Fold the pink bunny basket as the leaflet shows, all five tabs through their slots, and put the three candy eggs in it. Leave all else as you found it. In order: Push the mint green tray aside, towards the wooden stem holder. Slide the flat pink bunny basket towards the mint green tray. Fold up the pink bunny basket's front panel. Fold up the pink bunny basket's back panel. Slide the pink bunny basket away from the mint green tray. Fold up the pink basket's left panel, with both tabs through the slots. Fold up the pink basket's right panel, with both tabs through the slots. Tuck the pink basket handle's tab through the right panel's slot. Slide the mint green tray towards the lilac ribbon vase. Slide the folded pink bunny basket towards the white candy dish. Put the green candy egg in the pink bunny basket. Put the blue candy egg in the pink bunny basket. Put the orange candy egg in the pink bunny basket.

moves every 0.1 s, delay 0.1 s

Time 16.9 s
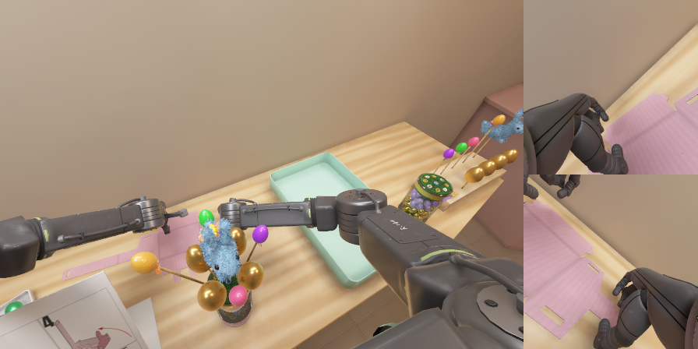C546 R469669353500600500465500594025t513514591i514565592m506537563r491533555l482533550e548600314 L423660349500600500543500410025t513487591i513435591m506463562r492466556l482467550e403572274 E479546

R501507499
R501505499
hold
hold
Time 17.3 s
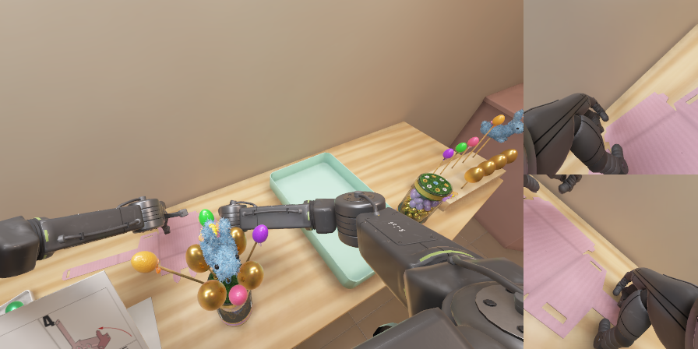C546 R469670353500600500465499594025t513514590i514565591m506537563r491533555l482533550e547600314 L423660349500600500543500410025t513487591i513435591m506463562r492466556l482467550e403572274 E479546

Ri499500501
Rt500499500
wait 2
Rt501504501i500496501
hold
Ri500495501
Ri501495501
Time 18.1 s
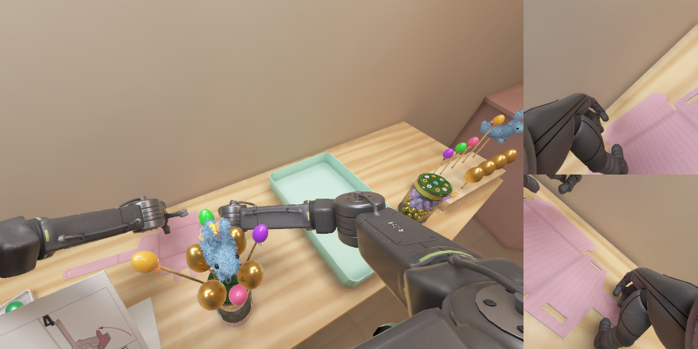C546 R469670353500600500465499594023t513515590i514564591m506537563r491533555l482533550e547600314 L423660349500600500543500410025t513487591i513435591m506463562r492466556l482467550e403572274 E479546

Rt501502500
Rt501502500i501496501
Rt500503500i500496501
Rt500504501i500496501
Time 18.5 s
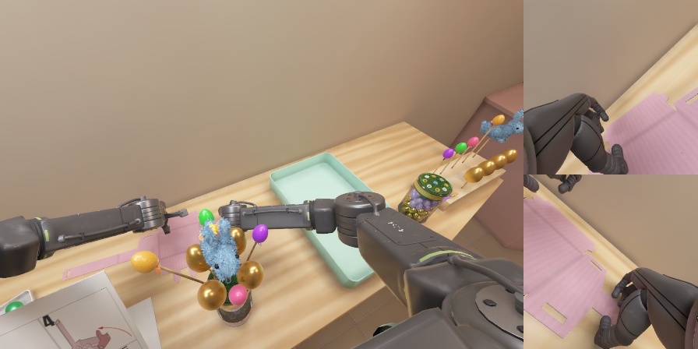C546 R469670353500600500465499594018t514517590i514560591m506537563r491533555l482533550e547600314 L423660349500600500543500410025t513487591i513435591m506463562r492466556l482467550e403572274 E479546

Ri500498501
Rt500503499i500497499m500500499
Rt501506498i501493498m500500497r500500498l500500498
Rt501509497i502490496l501500498
Rm500500497r500500497
Rt501510497m500500497l501500498
Rr500500498
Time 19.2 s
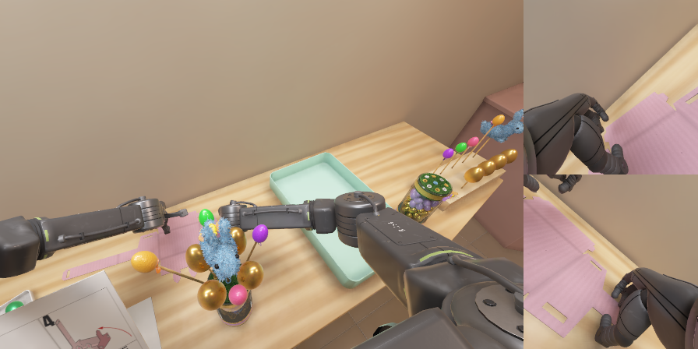C546 R469670353500600500465500594016t514519590i515559591m506537559r492533553l482533548e547600314 L423660349500600500543500410025t513487591i513435591m506463562r492466556l482467550e403572274 E479546

hold
Rm500500497r500500498l500500498
hold
R501502499
R503498501m500500498r500501498l500501498
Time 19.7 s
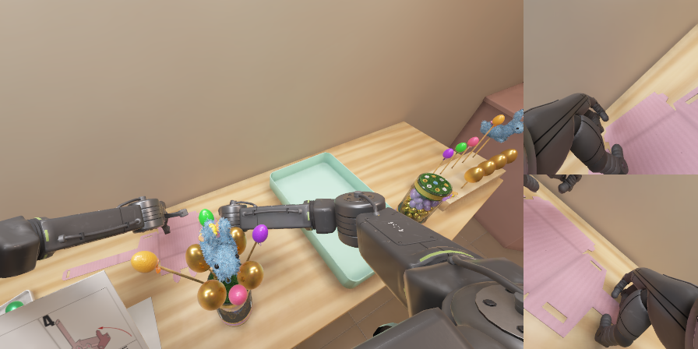C546 R469670353500600500465500594016t514519590i515559591m506537555r492533550l482533545e547600314 L423660349500600500543500410025t513487591i513435591m506463562r492466556l482467550e403572274 E479546

R505495504
R510494511500499500500
R514494516500498500500
R519497521i501489496m500501499r500501499l500501499
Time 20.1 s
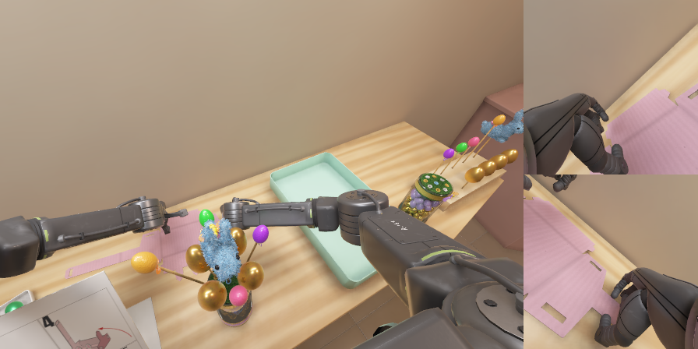C546 R471669355500600500465500594016t514519591i515559591m506537553r492534548l482534544e549600314 L423660349500600500543500410025t513487591i513435591m506463562r492466556l482467550e403572274 E479546

R522498525500498500500e510490506
R526499529500498500500e511489506
R527499532500497500500e510488506
R529499533500497500500r500501499
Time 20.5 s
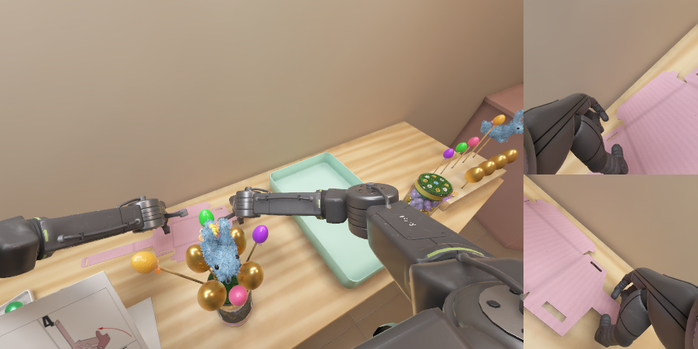C546 R480669365500600500462500593017t514519591i514558591m506538552r492535547l482535543e554596316 L423660349500600500543500410025t513487591i513435591m506463562r492466556l482467550e403571274 E479546

R528499532501497500500
R528498532501497500500
R526499529
R523499526500498500500
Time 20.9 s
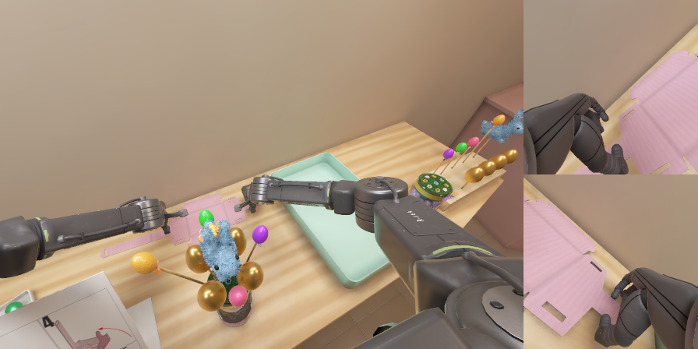C546 R488669375500600500459500591017t514519591i514558591m506538552r492536547l482535543e556594317 L423660349500600500543500410025t513487591i513435591m506463562r492466556l482467550e402572274 E479546

R520499523
R515500517
R510502511501499500500
R506502505
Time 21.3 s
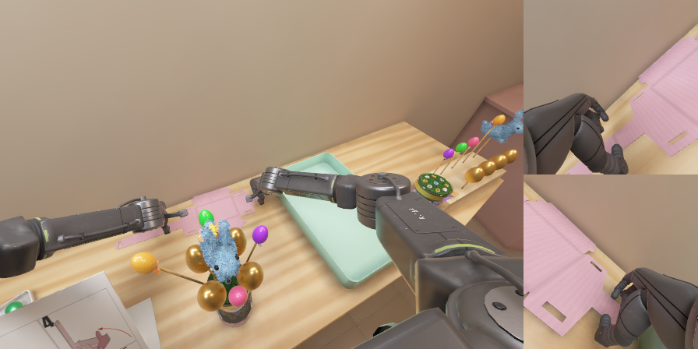C546 R494669383500600500458500591017t514519591i514558591m506538552r492536547l482535543e556592318 L423660349500600500543500410025t513487591i513435591m506463562r492466556l482467550e402572274 E479546

R503501502
hold
hold
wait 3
R499499498
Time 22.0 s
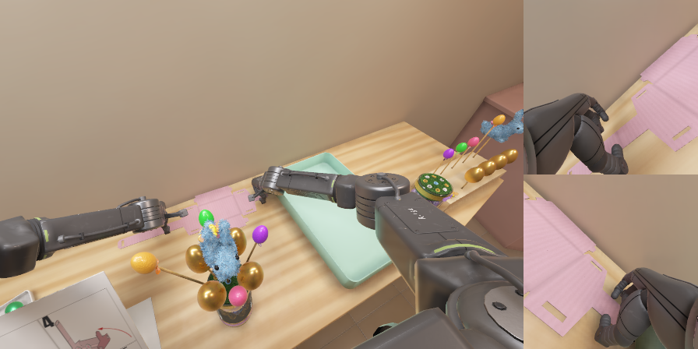C546 R495670384500600500457500590017t514519591i514558591m506538552r492536547l482535543e556592318 L423660349500600500543500410025t513487591i513435591m506463562r492466556l482467550e402572274 E479546

hold
hold
R500499498
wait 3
Rt500505498i501494498 L500508500
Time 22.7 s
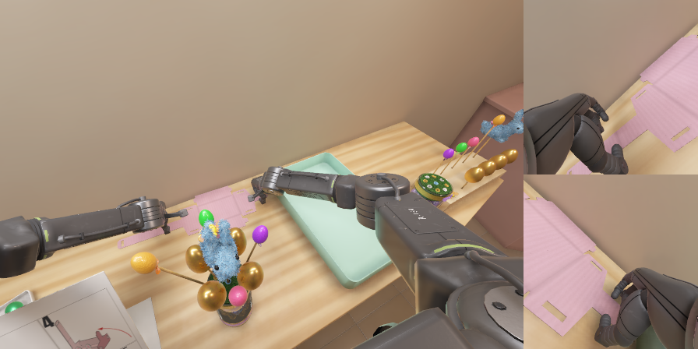C546 R495670383500600500457500590017t514519591i514558591m506538552r492536547l482535543e556592318 L423660349500600500543500410025t513487591i513435591m506463562r492466556l482467550e402572274 E479546

Rt499500500i500499500 L499517502500501500500
Rt500499500i500501500 L499524503500502500500
Rt500498500i500502500 L498524503
Rt500497500i500503500 L499519502e513514504
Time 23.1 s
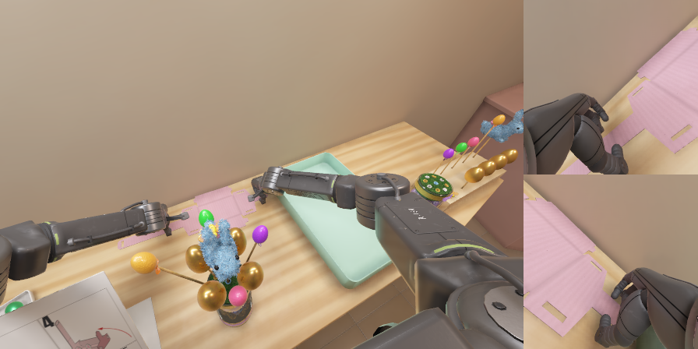C546 R495670383500600500457500590018t514518591i514559592m506538552r492536547l482535543e556592318 L423665350500600500542500409025t513487591i513435591m506463562r492466556l482467550e404575274 E479546

R500497498t499495500i499506500m500499504r500498502l500499501 L499513500
R500487498500501500500m500498506r500498505l500498504 L499509499
R499476496t500499500i500502500m500499507r500499504l500499503 L500507499
R490473485501498501500t498496500i499505500m500500505r500500503l500500504e511488505
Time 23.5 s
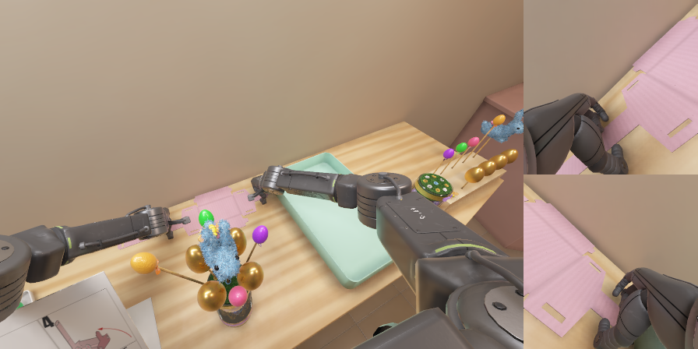C546 R495668383500600500458500591024t513513591i513565592m506536557r492534550l482534545e557592318 L423670350500600500541500409025t513487591i513435591m506463562r492466556l482467550e407579275 E479546

R479477474502493502500t498496500m500501504r500501503l501499503 L500503498
R469483464503489502500t499496500l501499503
R465487458503486503500t501498500r500500503l501499502 Li500499501
R462489455503485503500
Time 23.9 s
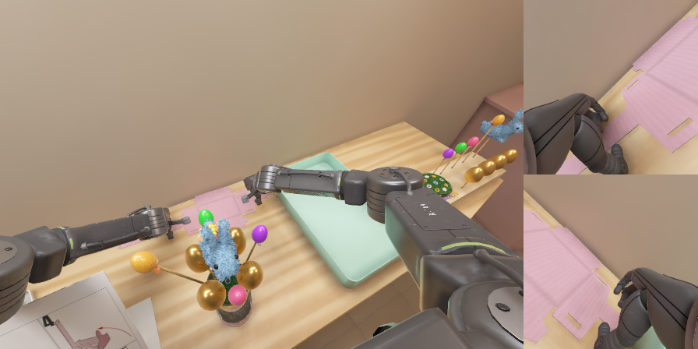C546 R488661375498600503451497587031t512510591i513569592m506537562r492535553l482533549e561589319 L422670351500600500542500409025t513487590i513435591m506463562r492466556l482467550e408579275 E479546

R461489454503484503500l500500501
R461489455503484503500
R461489455504484503500e492504500
R461489455504484503500e489504500
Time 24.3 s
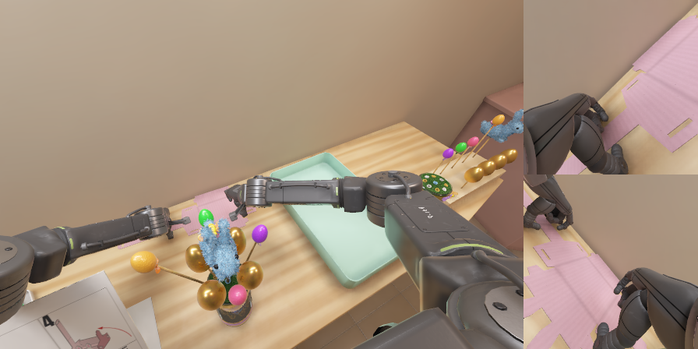C546 R473657359494600507434491575032t513509591i513569592m506537562r492534555l482533550e560591318 L423670351500600500542500409025t513487590i513435591m506463562r492466556l482467550e408579275 E479546

R463490457504485503500e488504500 Li499498502
R474493468502489503500
R486496482
hold
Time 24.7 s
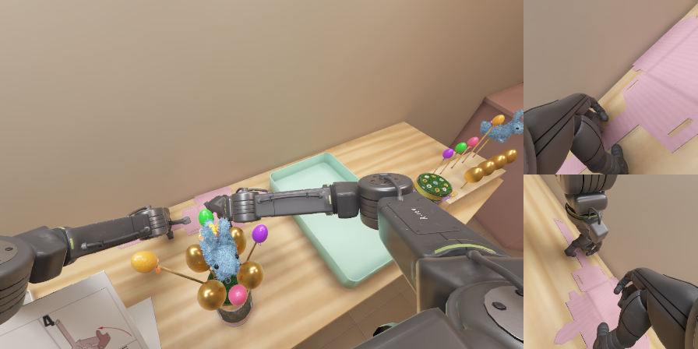C546 R464654348490599509425486565032t513509591i513569592m506537562r492534555l482533550e557592318 L423670351500600501541501409025t513487590i513435591m506463562r492466556l482467550e408580275 E479546

hold
R500499500500500500500
Li499497502
Lt501496500i501504501
hold
Li501505500
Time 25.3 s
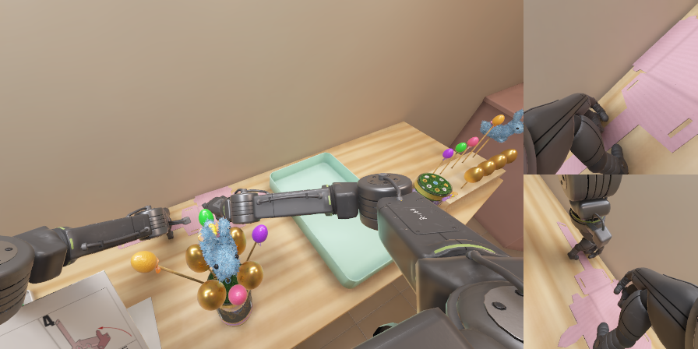C546 R463654347489599509425486565032t513509591i513569592m506537562r492534555l482533550e557592318 L422670351500600501541501409023t513485590i514436591m506463562r492466556l482467550e408580275 E479546

R500500499 Lt500497500i500505500
hold
Li500504501
Lt500497500i500504501
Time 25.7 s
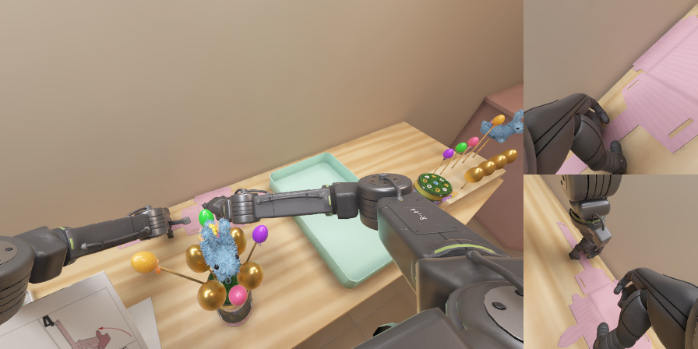C546 R463654347489599509425486565032t513509591i513569592m506537562r492534555l482533550e557592318 L423670351500600501541500409018t514482590i514440591m506463562r492466556l482467550e408580275 E479546

Li500504501
Lt500499500i500501500
Lt501495498i501505498m500500498r500500498l500500498
Lt501491497i502509496m500500497l501500498
Lr500500497
Lt501490498i502511497m500500497l501499498
Li501511497r500500498
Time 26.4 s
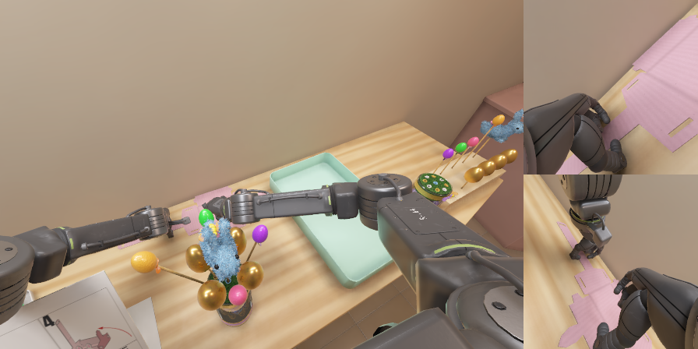C546 R463654347489599509425486565032t513509591i513569592m506537562r492534555l482533550e557592318 L423670351500600500542500409016t514481590i515441591m506463559r492466553l483467548e408580275 E479546

Lt500490497m500500497r500500498l500500498
hold
Lt501490497m500500497r500500498l500500498
hold
R496500498 L500502498m500500498r500500498l500499498
R480501493500497500500 L500499498498500500500
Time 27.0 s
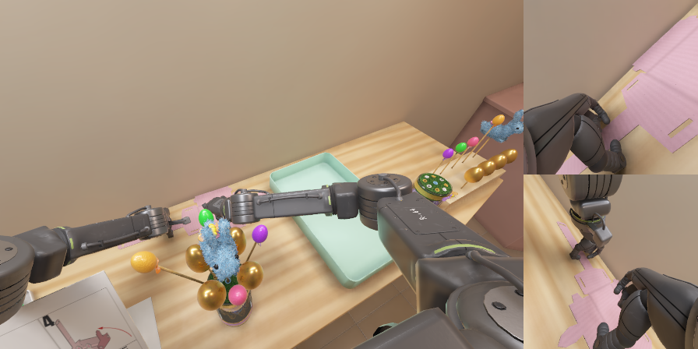C546 R463654347489599509425486565032t513509591i513569592m506537562r492534555l482533550e557592318 L423670351500600500541500409016t514481591i514441591m506463555r492467550l482467545e408579275 E479546

R464502487500494500500 L500495498496500499500
R466502488 L500490499493500497500m500499499r500499499l500499499
L499486499490500496500
L500483499487500494500
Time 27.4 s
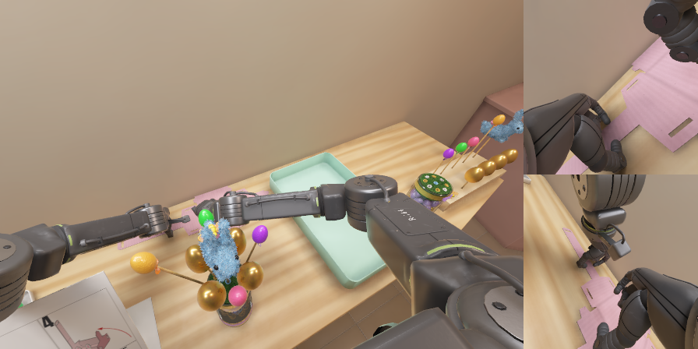C546 R454655344489599508422486561032t513509591i513569592m506537562r492534555l482533550e549594318 L423669350502600495541495409017t514481591i514442592m506463553r492466549l482465543e408577276 E479546

R500500498 L501483499485500493500
R502508497 L502487500488500494500r500499499
R502516496
R501519496 L501497499
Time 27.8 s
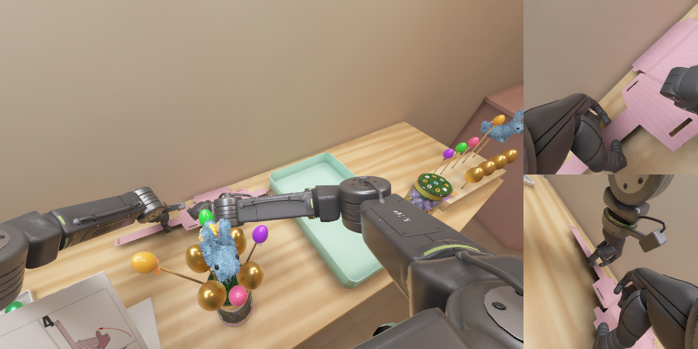C546 R453655344489599509422486561032t513509591i513569592m506537562r492534555l482533550e549594318 L423664350508598482541480411017t514481591i514442592m506462553r492465548l482465543e409575277 E479546

R500516498
R497512505e491501500
R495508511 L500500498501500501500
R495510511 L500505498505500503500
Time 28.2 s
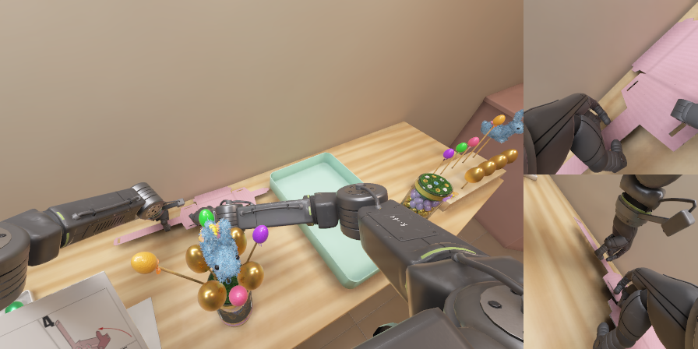C546 R453662344489599508422486561032t513509591i513569592m506537562r492534555l482533550e546596317 L423664350509597479540477411017t514481591i514442592m506462553r492465547l482465543e409575277 E479546

R497513506 L500510498509500504500
R499515501 L501512498512500505500
R501515499 L501512498512500505500
R501510500 L501513498512500505500
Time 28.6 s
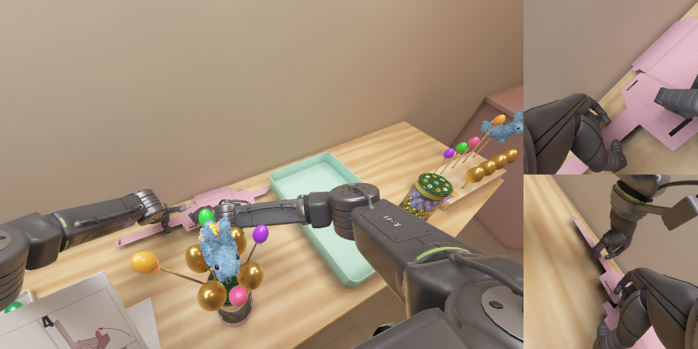C546 R452666346489599508422486561032t513509591i513569592m506537562r492534555l482533550e544598315 L423667350505599489541488410017t514481591i514442592m506462553r492465547l482465543e408576276 E479546

R500504501 L501513498510501504500
R499496502500500499500t500501500 L501509499507501503500
R498490503499500498500t500502500i500499500
R498486506498500497500t500503500i500498500
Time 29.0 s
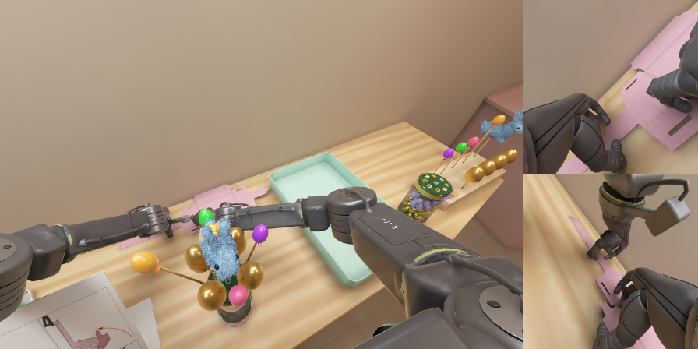C546 R452668347489599509422486561032t513509591i513569592m506537562r492534555l482533550e543598315 L423670351501600499541499409017t514481591i514442592m506462553r492465547l482465543e408579275 E479546

R497485509497500496500t500506499i501494499m500500497r500500498l500500498 Lt499493498i501508497r499499500
R497486512496501495500t500510498i501491497l501500498 Lt499496499i501504499m500500501l500500501
R498487514496502495500t500508499i501494498r500500498l501500498 Lt499497499m500501503r500500502l500501502
R503490516496503495500t500499500i500502501m500500503r500500502l500500501
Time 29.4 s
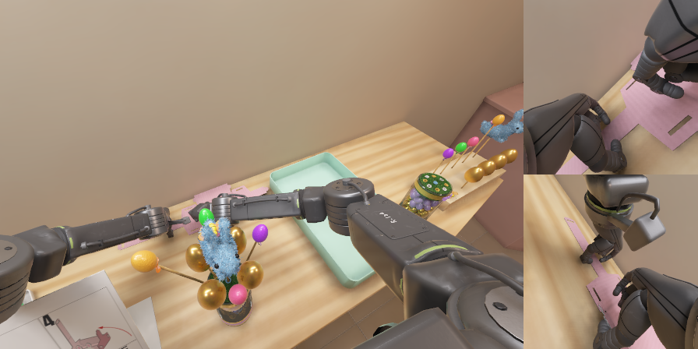C546 R451663350494600505422492562022t513515590i514562590m506537559r492534553l482533548e540593319 L423670351500600500541500409016t514481591i514442591m506462553r491464548l482465544e408579276 E479546

R509492518496505496500i499505502r500500502 L500503499m500501503r500501503l501501502
R514493518497506496500t500496500e500487506
R515492518497508497500l500500501
R510487517498509498500
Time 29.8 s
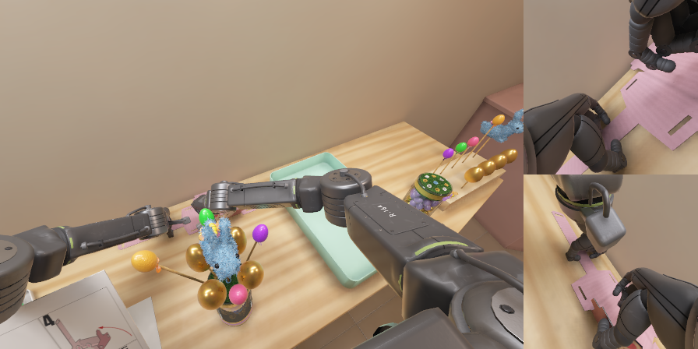C546 R454660356499600501425498566026t514513591i513565591m506537563r492534555l482533550e540589321 L423670351500600500541500409016t514481591i514442591m506464557r491465551l482466546e408579276 E479546

R504485516499509499500t499500500i500499500
R498488519500509500500t499504499i500496499m500500499
R493496522500509500500t500507499i501493498m500500497r500500498l500500498
R492504524500509500500t500510498i501491497l501500498
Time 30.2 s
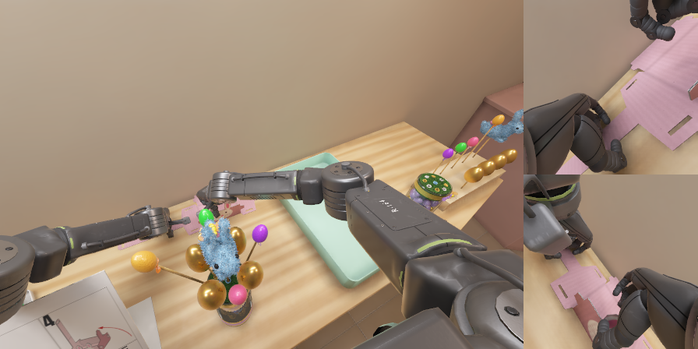C546 R455657361500600500431500573026t514513591i513564591m506537563r492534555l482533550e539587322 L423670351500600500541500409016t514481591i514442591m506464557r491465551l482466546e408579276 E479546

R492511524500508500500t500506499i501495499m500500497r500500497l501500498
R493516521501506500500t500505499i500497500m500500497l501500498
R494520518t499502500i499503501r499500498l500500498
R495521514t500504500i500499501m500500497r499500498l500500498 L501502499
